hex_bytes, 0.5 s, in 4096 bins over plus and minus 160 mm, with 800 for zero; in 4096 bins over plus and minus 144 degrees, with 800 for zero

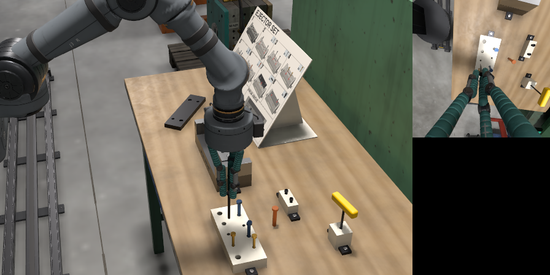R 32 804 975, 1 100 0, 38 -1 93, 11. Base. Camera 966, -1 56 83, 100 2 0

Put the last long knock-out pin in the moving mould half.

9C3C0C6108017FC845EF5800800800
